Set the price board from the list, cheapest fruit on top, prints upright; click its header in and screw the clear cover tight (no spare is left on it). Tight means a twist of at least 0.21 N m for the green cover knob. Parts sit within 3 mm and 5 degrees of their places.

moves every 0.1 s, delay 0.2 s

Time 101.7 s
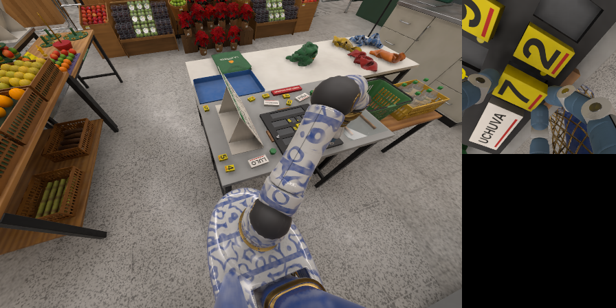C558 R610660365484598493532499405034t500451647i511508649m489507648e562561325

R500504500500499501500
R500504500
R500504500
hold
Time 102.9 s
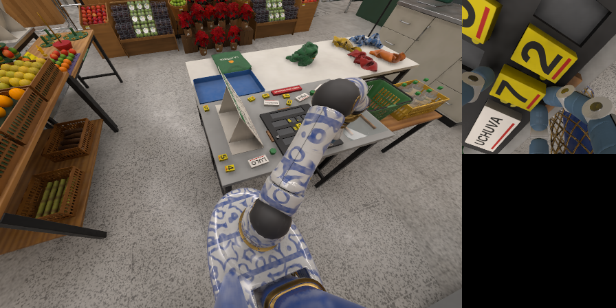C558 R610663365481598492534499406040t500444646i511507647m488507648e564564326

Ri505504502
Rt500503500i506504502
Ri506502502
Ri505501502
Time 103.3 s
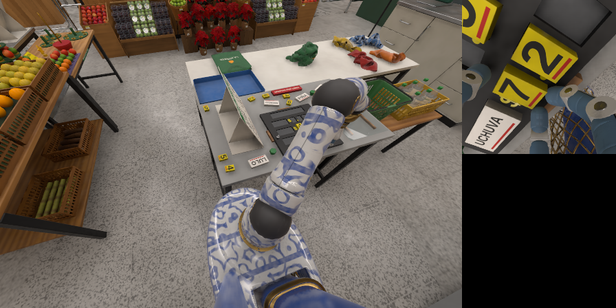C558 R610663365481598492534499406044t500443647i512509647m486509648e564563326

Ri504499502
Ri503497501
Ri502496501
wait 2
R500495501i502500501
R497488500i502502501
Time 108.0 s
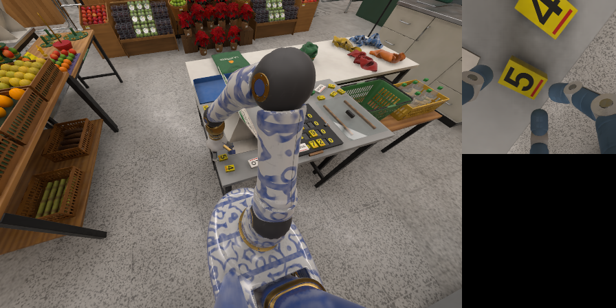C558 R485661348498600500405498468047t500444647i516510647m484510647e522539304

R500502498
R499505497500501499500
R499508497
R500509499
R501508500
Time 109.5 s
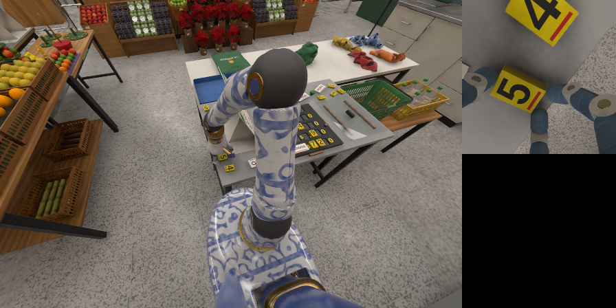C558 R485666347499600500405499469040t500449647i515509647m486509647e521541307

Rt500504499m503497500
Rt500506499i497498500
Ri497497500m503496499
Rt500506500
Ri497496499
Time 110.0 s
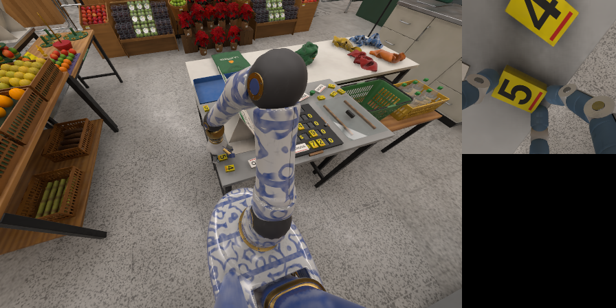C558 R485666347499600500405499469036t500451646i512508648m488508648e521541307

hold
hold
R500495500
R503488499
R514482494500502500500
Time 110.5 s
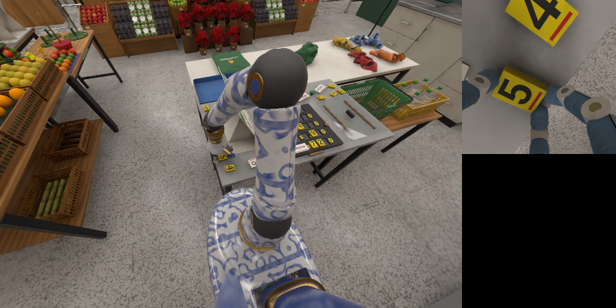C558 R485666347499600500405499469035t500451647i511507649m488507648e521541307

R528480489500507500500
R543484484499518500500
R552489483499529500500
R553493486500537500500
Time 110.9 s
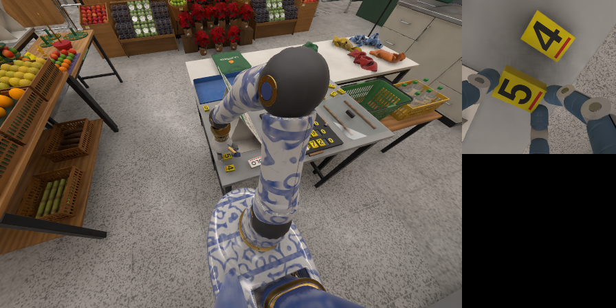C558 R493659344499600500403499476035t500451647i511507649m488507648e524537299

R550495490500541500500
R546497495500543500500
R543498499500544500500
R540498502500545499500
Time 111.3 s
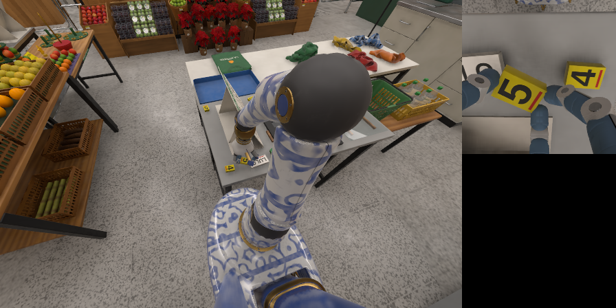C558 R514656339498600501404498530035t500451647i511507649m488507648e528533286

R537498504499546499500
R534498506500546499500
R533498508500546499500
R532498509500545499500
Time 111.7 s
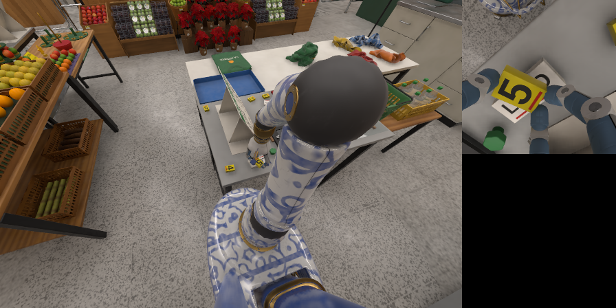C558 R531655341499600501443498582035t500451647i511507649m488507648e530533283

R532499511500545499500
R531499512501546499500
R531498512501546499500
R530498513500546500500
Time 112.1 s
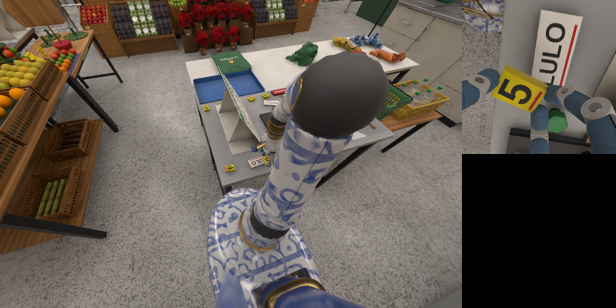C558 R545654345501600501507499600035t500451647i511507649m488507648e533533287

R530499513500546500500
R531499514500545499500
R531498515501545499500
R531499516501545499500
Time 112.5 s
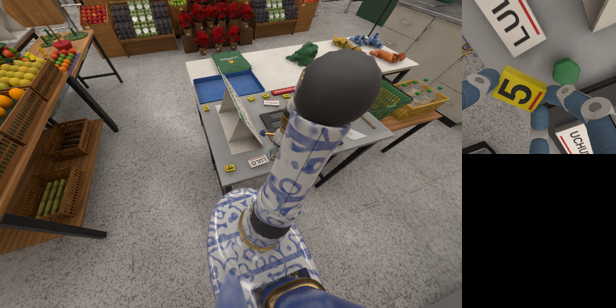C558 R557654351501600500568500573035t500451647i511507649m488507648e536535293

R532499516500545499500
R533499517500545499500
R534499518501545499500
R535499519501545499500e512513522
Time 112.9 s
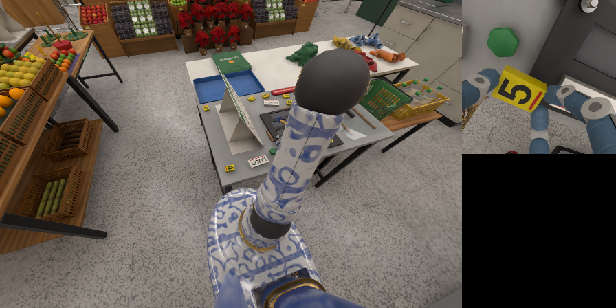C558 R571654358501600498599499515035t500451647i511507649m488507648e539539302

R537499519500544500500
R541499521500544500500
R543499523501543499500
R546500525501540499500
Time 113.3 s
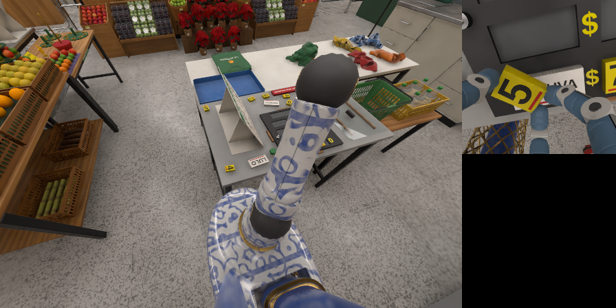C558 R586653366500600497588499452035t500451647i511507649m488507648e544545312

R550501526501537499500
R554503528500532499500
R553506528500525499500
R543512523501514499500
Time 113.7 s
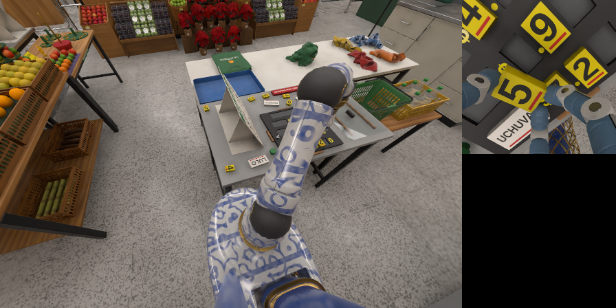C558 R606653377499600497547498412035t500451647i511507649m488507648e552556325

R530515516
R516510508
hold
hold
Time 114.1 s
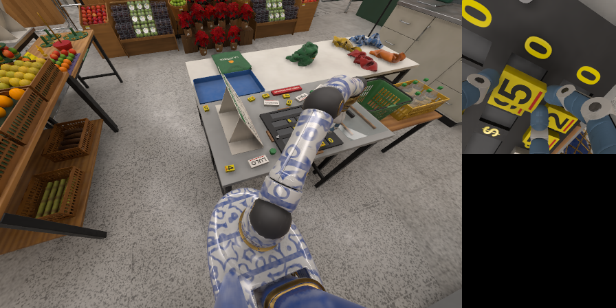C558 R622658386499600497530498405035t500451647i511507649m488507648e564574334

hold
hold
R500500500
R500503500
R500507499
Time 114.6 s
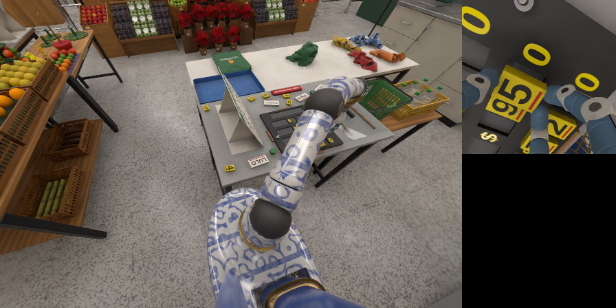C558 R623659386499600498531498405035t500451647i511507649m488507648e565575334

R500510499
R500510499
R500507500
hold
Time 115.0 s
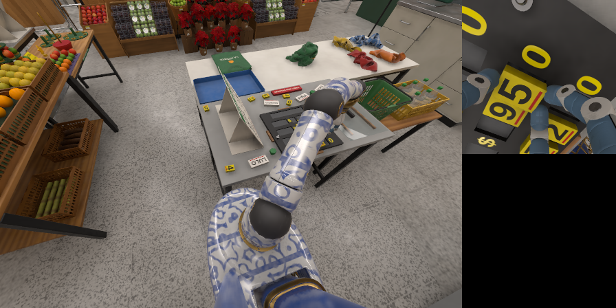C558 R623661386499600498531498405035t500451647i511507649m488507648e566576334

hold
Rt500491500i503502500m497502500
Rt500489500
Rt500489500m497502500
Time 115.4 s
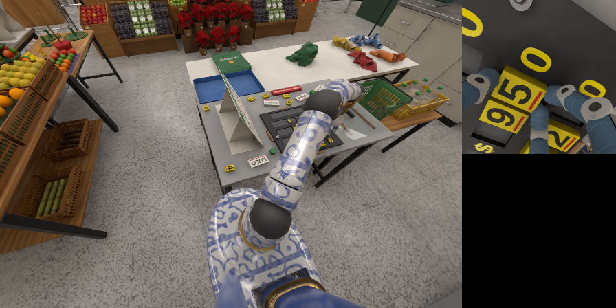C558 R623663386499600498531499405035t500451647i511507649m488507648e566576335

Rt500496499i503502500m497502500
Rt500502500i501501500m499501500
Ri501500500
Rt500503500i501500499m500500499
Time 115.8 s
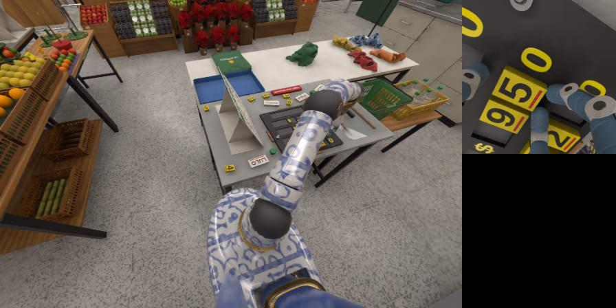C558 R623663386499600498531499405047t500440647i514509648m485509648e566576335

hold
Ri502500499m499500499
Ri501500499
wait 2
R500494500
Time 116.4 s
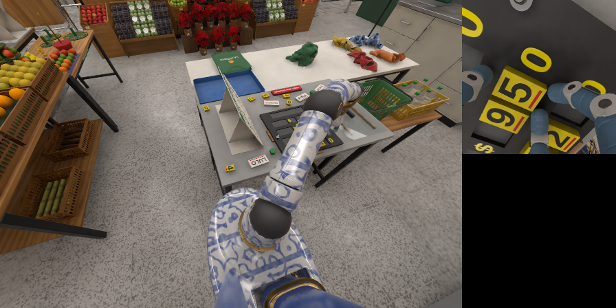C558 R623663386499600498531499405046t500444646i516509647m484510647e566576335

R498487499
R489482492
R478481483500498500500
R465485473500493500500
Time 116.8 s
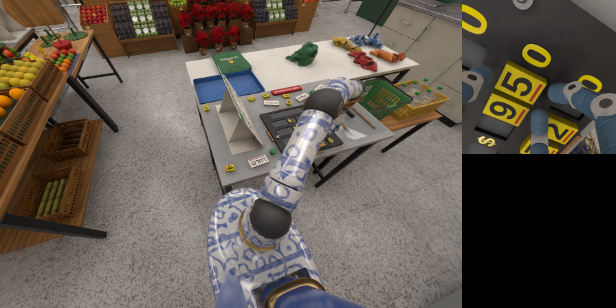C558 R622660386499600498531499405046t500444646i516509647m484510647e565575334

R455490466500488500500
R450493463500483500500
R449493462499480500500
R450493463499478501500
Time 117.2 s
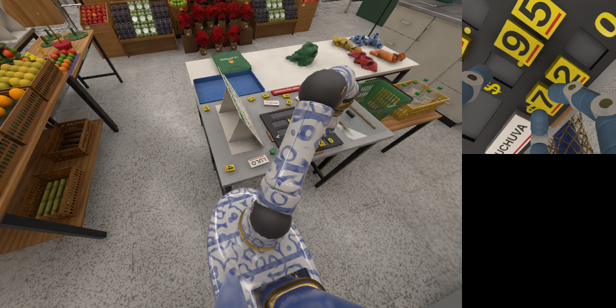C558 R607654374500600499542499409046t500444646i516509647m484510647e554559326

R450492464499476501500
R451490464499474501500
R451489464499473500500
R452489464499472500500
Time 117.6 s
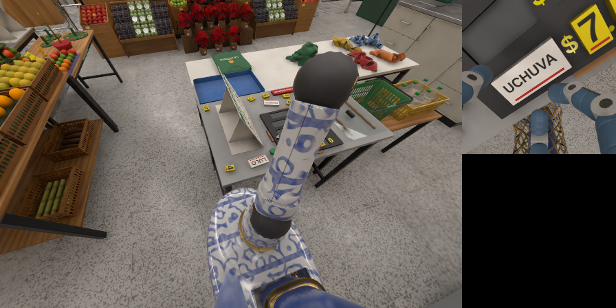C558 R586651358501600500570499428046t500444646i516509647m484510647e542543310

R452488465499472501500
R452489466499473501500
R450490466498473500500
R448493469498474500500
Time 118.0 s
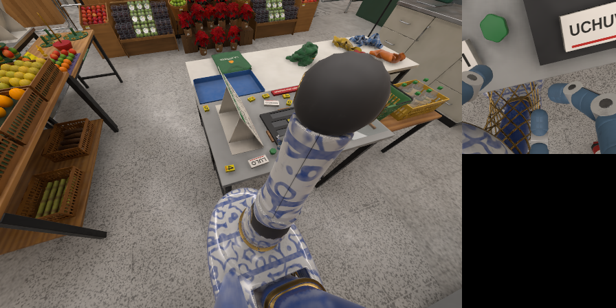C558 R566646343502600501592499461046t500444646i516509647m484510647e535534288

R445496474499475501500
R443502483499478501500
R441508492499480501500
R440515501499484501500
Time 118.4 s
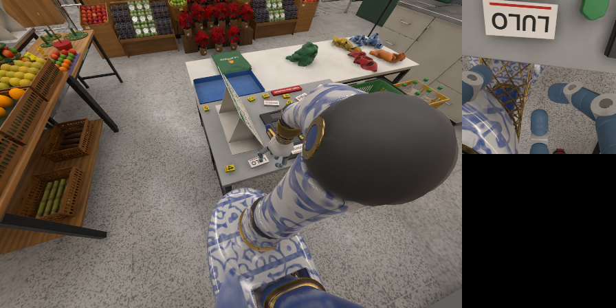C558 R544643330502600501600498497046t500444646i516509647m484510647e532532267

R442519508500487502500
R445524514500491502500
R449527516500494502500
R461527514
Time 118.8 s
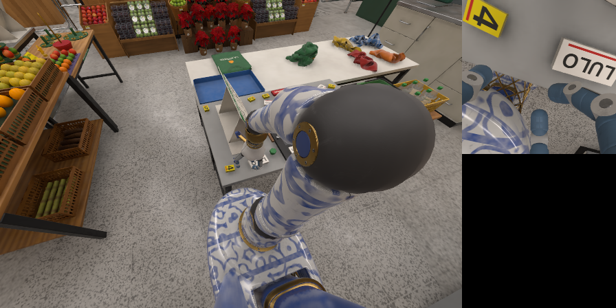C558 R520650331502600501598498519046t500444646i516509647m484510647e530532269

R474524510
R487515505
hold
hold
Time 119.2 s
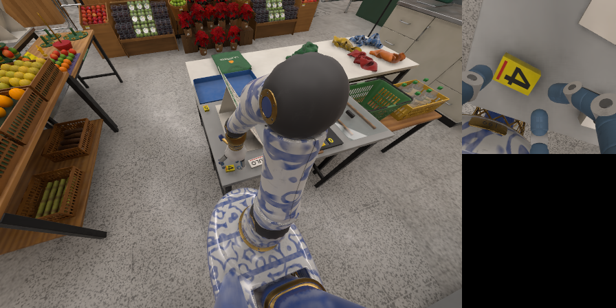C558 R505661335502600500597498522046t500444646i516509647m484510647e523534287

hold
R499502500500500500500
R499505499
R500508499
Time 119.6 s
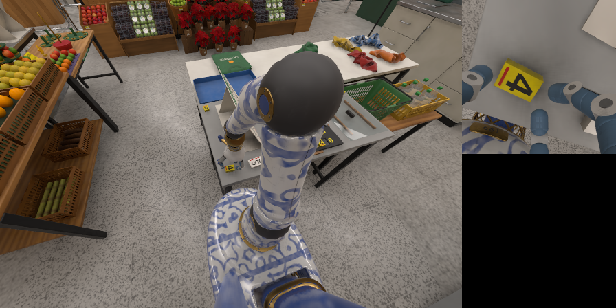C558 R505661336501600501597499522046t500444646i516509647m484510647e523534288

R500509500
R500508500
R500506500
R500504500
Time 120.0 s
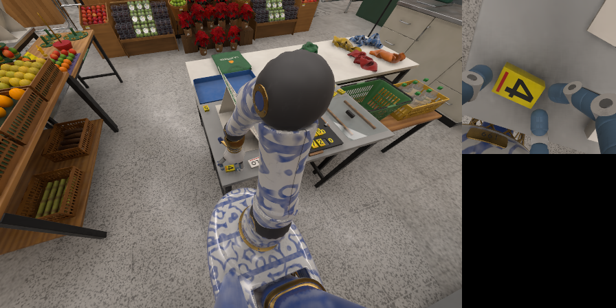C558 R505665335501600501597499522046t500444646i516509647m484510647e521535291

hold
hold
hold
Rt500508500i497498500m503498500
hold
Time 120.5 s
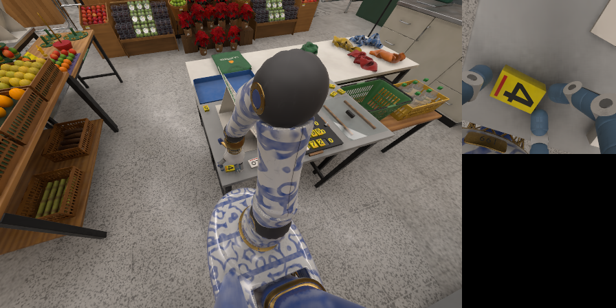C558 R505666335501600501597499522046t500444646i516509647m484510647e521535293

Ri497498500
Ri497498500m503498500
Rt500503500m503498500
Rt500504500i497498500m503497500
Rt500505500i497497500
Rm503496500
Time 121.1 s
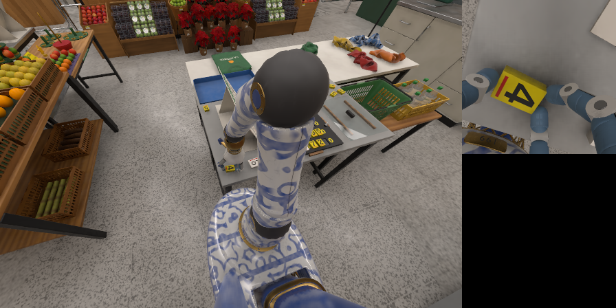C558 R505666335501600501597499522037t500450647i513508647m487508648e521535293

Rt500506500i497496499m503496499
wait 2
R500494500
R503488500500499499500
R514482501500498499500
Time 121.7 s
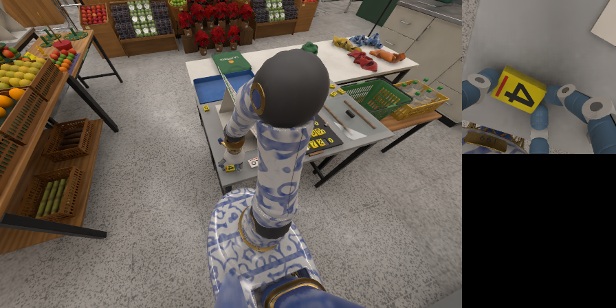C558 R505666335501600501597499522035t500451647i512507648m488507649e521535293

R528480502500495500500
R544484503499487500500
R555490505499478500500
R557494509500470499500
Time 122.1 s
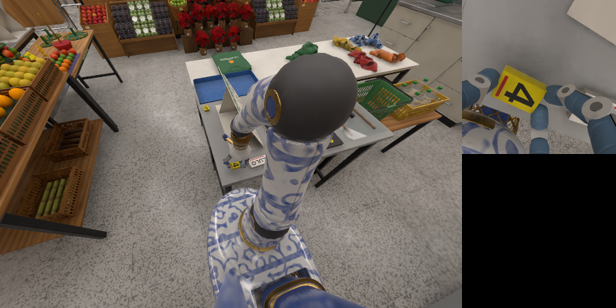C558 R513659336501600501596499528035t500451647i512507648m488507649e525533286

R556495512500465499500
R552496517500463499500
R550496521500462498500
R549497525500461498500
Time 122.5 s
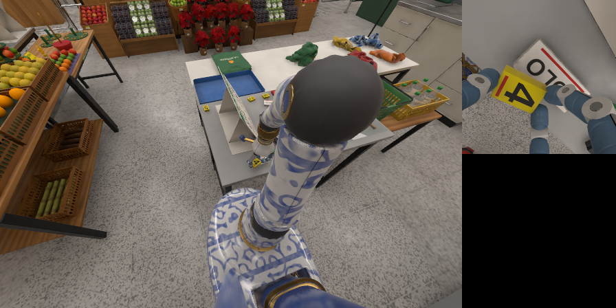C558 R536656341500600501574499567035t500451647i512507648m488507649e530533284

R548497530500462499500e518509527
R547497534500465499500e522511529
R548497537500468498500
R548498539500471498500
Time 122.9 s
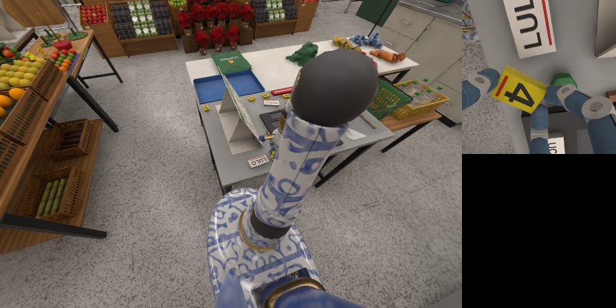C558 R556654352499600502528499596035t500451647i512507648m488507649e535535293

R548499541500474499500
R549500542500478500500
R549501542501482499500
R549504541501486499500
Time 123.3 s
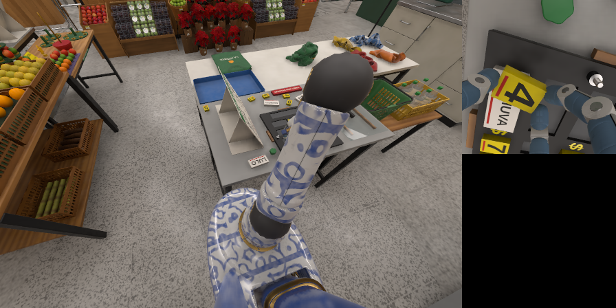C558 R576653369499600501487499599035t500451647i512507648m488507649e545542307

R547506539501490499500
R537512532501495499500
R525515522501498499500
R512511511
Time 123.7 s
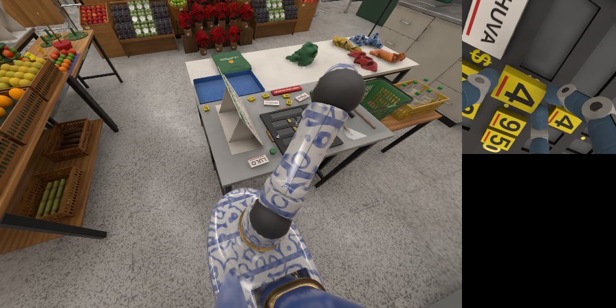C558 R596655386498600501469499595035t500451647i512507648m488507649e558555320

R504505504
hold
hold
R499502500501501500500
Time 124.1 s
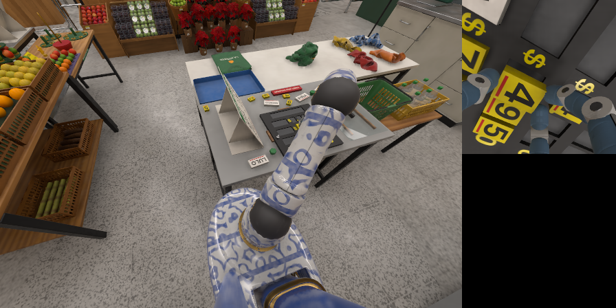C558 R601659390499600501468498595035t500451647i512507648m488507649e563562325

R499504500
R499506500
R500508500500500501500
R500507500
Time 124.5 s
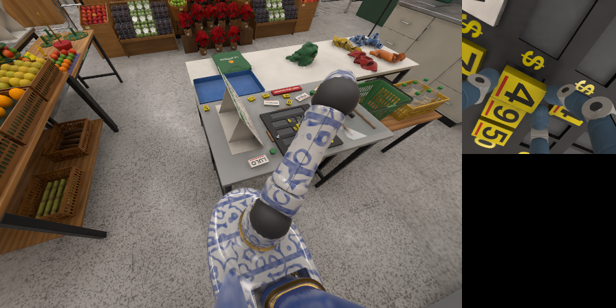C558 R600660390499600502469497595035t500451647i512507648m488507649e563562325

R500505500
hold
R499501500
R500501500
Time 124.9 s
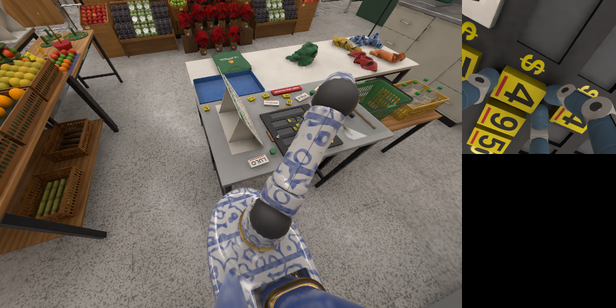C558 R600663390498600502469497595035t500451647i511507648m489507648e564563326

hold
Rt500491500i503502500m497502500
Rt500489500
Rt500489499i503502500
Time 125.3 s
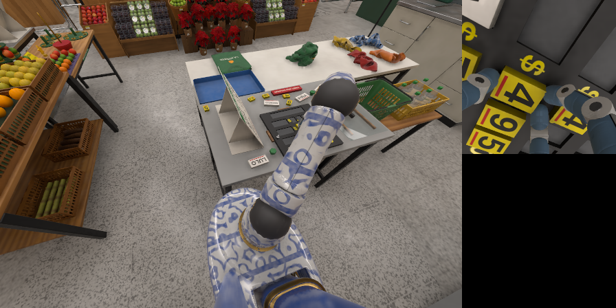C558 R600663390498600502469497595035t500450647i511507648m489507648e564563326

Rt500496499i503501500m496502500
Rt500501500i501501501m496502501
Rt500503500m496502501
Rt500504500m498501501
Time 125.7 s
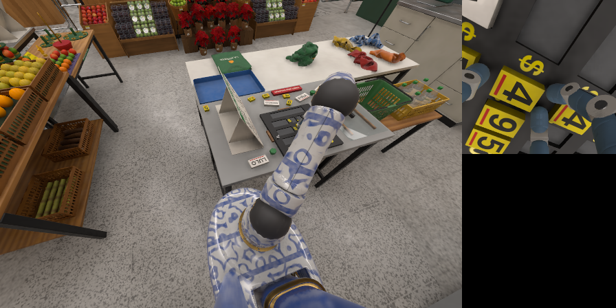C558 R600663390498600502469497595046t500441647i515509648m485509648e564563326

Rt500502500m500500501
Ri500499499m503499500
Rt500499500m503498500
Rm504498500
Rm503498500
Ri500501501
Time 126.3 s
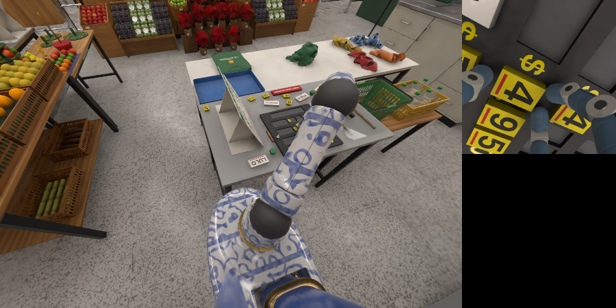C558 R600663390498600502469497595043t500444647i514508648m486509649e564563326

R499500500m500500499
R499494500m497502500
R498487500
R489477503i501500499m497502500
R477469506i503501499m497501499
